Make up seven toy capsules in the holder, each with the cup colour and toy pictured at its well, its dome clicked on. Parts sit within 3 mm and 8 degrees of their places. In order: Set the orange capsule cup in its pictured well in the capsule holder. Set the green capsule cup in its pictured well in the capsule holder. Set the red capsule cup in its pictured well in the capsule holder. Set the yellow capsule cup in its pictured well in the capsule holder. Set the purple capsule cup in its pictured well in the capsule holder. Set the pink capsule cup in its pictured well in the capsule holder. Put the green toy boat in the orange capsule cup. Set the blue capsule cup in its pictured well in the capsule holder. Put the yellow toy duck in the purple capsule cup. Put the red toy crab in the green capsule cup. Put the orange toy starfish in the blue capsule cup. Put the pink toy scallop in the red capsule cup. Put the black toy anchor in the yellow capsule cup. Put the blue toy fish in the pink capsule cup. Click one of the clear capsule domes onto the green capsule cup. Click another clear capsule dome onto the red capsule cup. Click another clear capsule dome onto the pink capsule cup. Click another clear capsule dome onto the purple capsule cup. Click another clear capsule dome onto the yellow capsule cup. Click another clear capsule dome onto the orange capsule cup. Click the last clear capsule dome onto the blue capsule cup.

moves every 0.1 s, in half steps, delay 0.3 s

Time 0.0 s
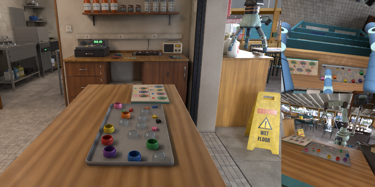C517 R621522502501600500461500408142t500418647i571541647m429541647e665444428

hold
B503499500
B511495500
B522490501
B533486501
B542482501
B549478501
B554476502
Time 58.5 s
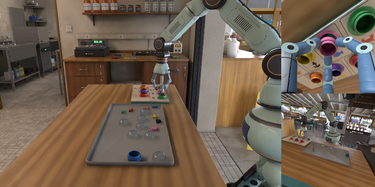C517 R526584543500600500410500457035t500475647i522512647m477513646e580468500

Rt500497500i503502500m497502500
R500500500t500495500i504503500m496503500
Rt500494500i505503500m495503500
Rt500496500i503502500m498501500
hold
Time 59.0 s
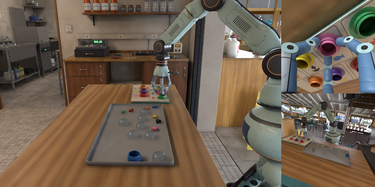C517 R526586543500600500410500457038t500474647i523513647m476514647e579469500

hold
hold
R500484500
R498466498t500506500i495497500m505497500
R486452482500494500500
R469448461500486500500t500506500i495497500
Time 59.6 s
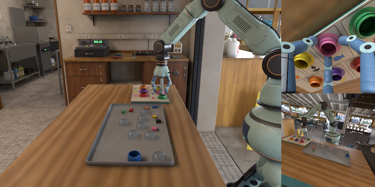C517 R526586543500600500410500457047t500468647i527516647m472516647e580468500

R447462435500470500500t500503499i496498499m503498499
R432482417500454500500t500506498i493496497m506496498
R426494407500444500500t500501500i499499500m501499500
R426500407500440500500
R426500407500438500500
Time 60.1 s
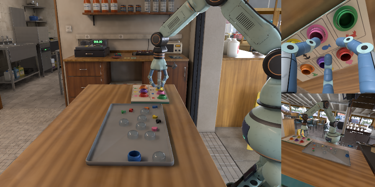C517 R518575533500600500418500442034t500475647i522513647m478513646e579465492

R426500409500438500500
R426502409500438500500t500499500
R426502407498440500500
R426500407498438502500
R426504409500438502500
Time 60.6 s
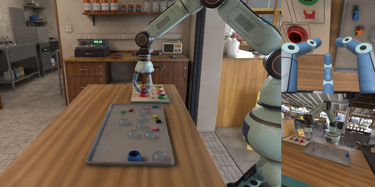C517 R500575510500600501457501410032t500476647i521512647m479512647e571468483

R430514413500440500500
R439524423500444500500
R461530451498458502500
R482530476498474502500
R494522494500488502500
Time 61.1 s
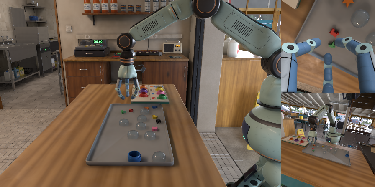C517 R479577483501600501519500402033t500475647i521512647m479512647e557482471

R498510500
R500504500
hold
hold
R500520500
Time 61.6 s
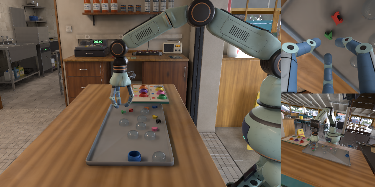C517 R475582478500600500536500407033t500475647i521512647m479512647e555485470

R500538500t500501500i499499500m501500500
R500540500i498499499
R502528500i499500500
R502516500t500501499i498499499m501499499
Rt500501500i500501500m500499500
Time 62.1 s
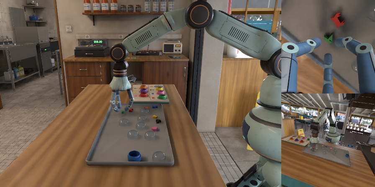C517 R475587478500600500536500407032t500476647i521512647m479512647e554487470

Rt500501500i499499500m501499500
Rt500504500i497498500m503498500
Rt500505500m504498500
Rt500505500i496498500m504498500
Rt500504500i496498500m504498500
Rt500501500i499500500m501500500
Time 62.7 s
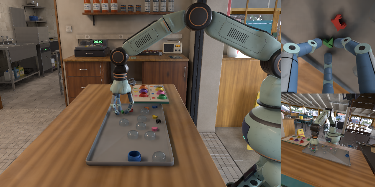C517 R475590478500600500536500407025t500480646i517510646m482510646e553489470

Ri500499499
hold
Rt500502499i499498499m501500499
Rm501499500
hold
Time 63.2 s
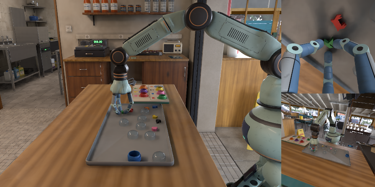C517 R475590478500600500536500407021t500482647i516510646m484509646e553489470

hold
R500484500t500501500
R500464502
R504442514
R509430534
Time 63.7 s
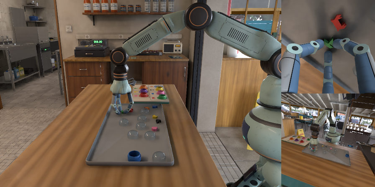C517 R475589478500600500536500407020t500482646i516510646m485509646e553488470

R517442568500504500500
R526468598500506500500
R530488615500506500500
R530496617500508500500
R530500615500508498500
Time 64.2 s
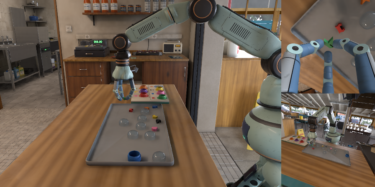C517 R478575492499600500533500406020t500482647i516510646m485508646e559481476

R530500615500508498500
R530500617500508500500
R530500617502508500500
R530502617502510500500
R528500617502510500500
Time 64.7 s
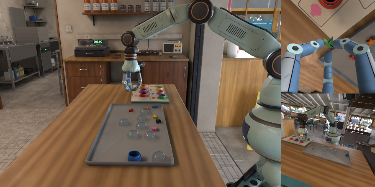C517 R486574520500600499527499404020t500482647i516510646m485508646e562482488

R530500615500508500500
R530502615500508500500
R528512609502508500500
R526522600502506500500
R515528568500504500500
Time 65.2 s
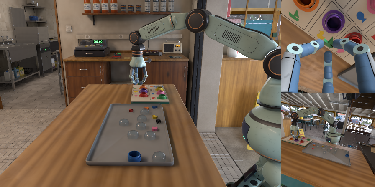C517 R495575555500600499518499402020t500482647i516510646m485508646e565494507

R507528534500504500500
R502520512
R500510502
R500504500502500500500
hold
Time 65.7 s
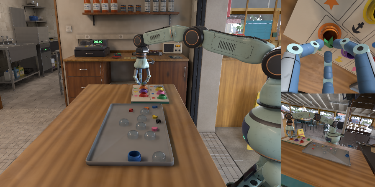C517 R499581571500600499514499401020t500482647i516510646m485508646e565510517

hold
hold
R498504498
R500508496i499499500
R500506498t500501500
Rt500499500i501501500m499501500
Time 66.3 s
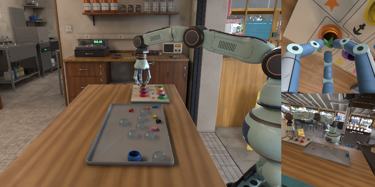C517 R499581571500600500514500401020t500482647i516510646m485508646e565509516

Rt500496500i503502500m497502500
Rt500495500i504502500m495503500
Rt500495500
hold
Rt500499500
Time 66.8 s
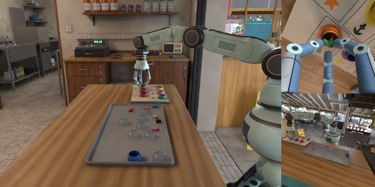C517 R498582571500600500514500401024t500480647i518511646m483509646e565509516

hold
hold
R512500510
R524498520
R530496525
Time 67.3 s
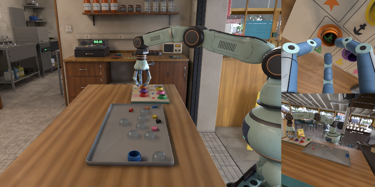C517 R498582571500600500514500401031t500476647i520512647m480511646e565509516

R528498523
R518508514
R506516504
R500512502
hold
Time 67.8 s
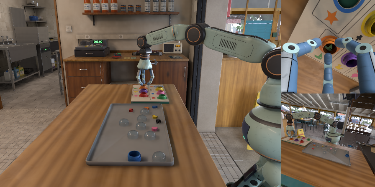C517 R505582576500600500514500401031t500476647i520512647m480511646e569506518

R500500500
hold
hold
hold
R500504500
R500508500
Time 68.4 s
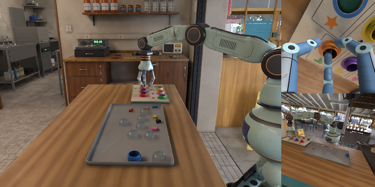C517 R505584576500600500514500401031t500476647i520512647m480511646e568506519

R500508500
R500504500
R500500500
Rm499501501
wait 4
R502502498
R504502496m499501501
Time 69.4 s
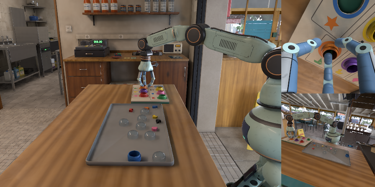C517 R505585576500600500514500401031t500476647i520512647m480512646e568507519

R504502496
R502500498
R500488500m498502501
R498478498t500497500i503501500m496503500
R490480492m497502500
R484490488m499501500
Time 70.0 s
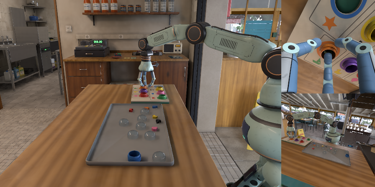C517 R505585575500600500514500401031t500476647i520512647m480512647e569504518

R488496490i501501500
Rm500499500
hold
hold
R504500504t500501500m502499500
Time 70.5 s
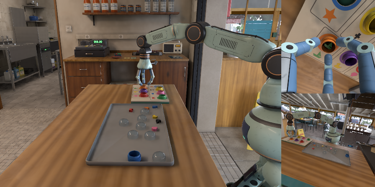C517 R503581573500600500514500401037t500473647i523513647m477514647e568504517

R510500506t500502499i498499499m503499499
R514500508t500503500i498498500
R512502508t500502499i498499499m502499499
R508512506t500501500
R502520502t500501500i499500500m501499500
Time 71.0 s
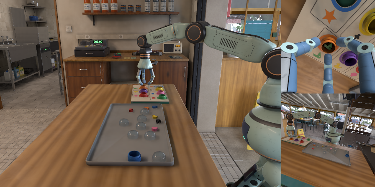C517 R504581574500600500514500401036t500474647i523513647m478513647e568503517

R500516500
hold
hold
hold
R500504500
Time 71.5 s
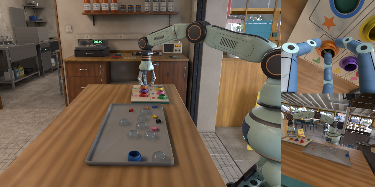C517 R506584575500600500514500401031t500477646i520512646m480511646e569504518

R500508500
R500508500
hold
R500500500
Rm499501501
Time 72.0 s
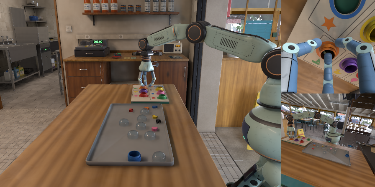C517 R506585575500600500514500401030t500477646i520512646m480511646e569504518

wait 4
R498502502
R496502504
Rm498501500
R498500500
R500488500m498501501
R498476500500500502500t500497500i503501500m495502501
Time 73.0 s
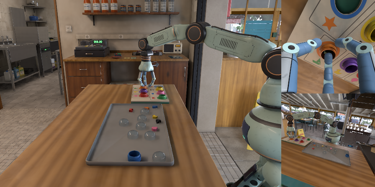C517 R505585576500600500514500401030t500477647i520512646m481512646e569505518

R490478494m497501500
R484490486
Rm500500499
R496500496
hold
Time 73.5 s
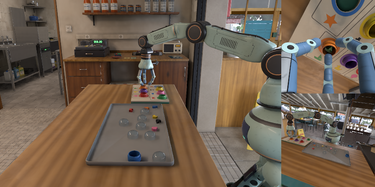C517 R504581575499600500514500401036t500474647i522513646m477514647e568504517

hold
R500486494t500492500i506504500m494504500
R498470480
R495466444
R496472410i503502500
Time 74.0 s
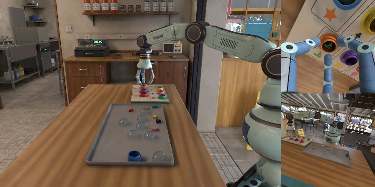C517 R503581574499600500514500401037t500474647i523513646m477513646e568503517

R496484388500502500500
R494494380
R492498378498504498500
R494500378
R494500376498504500500
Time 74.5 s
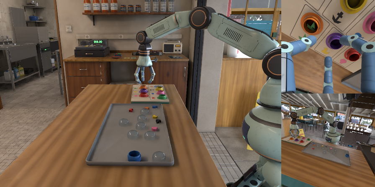C517 R502575556499600500513501401052t500466647i529517646m471517646e569486506

R494498378
R492498378498502498500
R492500380498504498500
R492502378
R494500376498504500500
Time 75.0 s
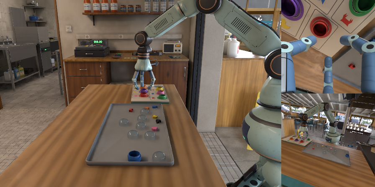C517 R500574520499600500510500401052t500466647i530517646m471517646e571470486

R494498378
R494500378498502500500
R492500380498502498500
R492500380498504498500
R494500380
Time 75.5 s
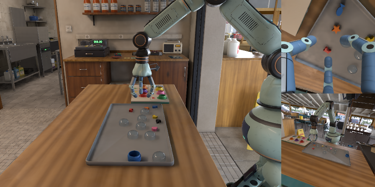C517 R498574486499600500507500400052t500466647i530517646m471517646e571464472

R494500378500504500500
R494500378
R492500378498502500500
R492500380498504500500
R492500380498504500500
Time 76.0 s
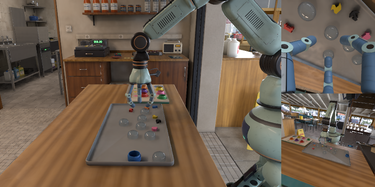C517 R496574453500600501504501400052t500466647i530517646m471517646e570465458

R494500378498502500500
R494500376498502500500
R494500378498504500500
R492502380
R492512386498502500500
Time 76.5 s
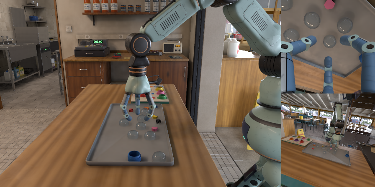C517 R495574420500600501501501400052t500466647i530517646m471517646e567469443

R494524396
R497532430
R497532466
R498522490
R500510498
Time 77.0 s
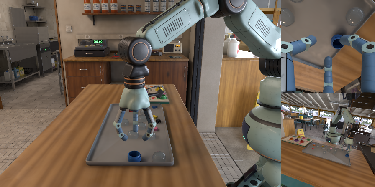C517 R493578390500600500499500400052t500466647i530517646m471517646e563480428

hold
hold
R500500502
hold
R500504500
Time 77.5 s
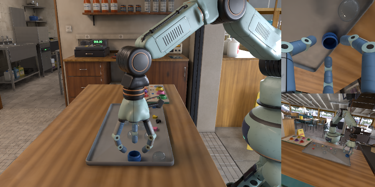C517 R493581387500600500499500400052t500466647i530517646m471517646e562482427

R500516500
R500526500
R498530500
R500526500
R500516500
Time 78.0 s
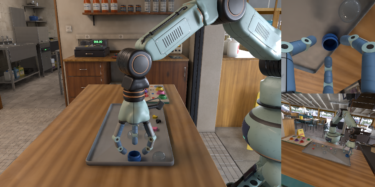C517 R493585388500600500499500400052t500466647i530517646m471517646e561484427

hold
hold
Rt500506500i495497500m504497500
Rt500501500i499499500m501499500
Rt500505499i494497499m505497499
Rt500505500i496498500m503498500
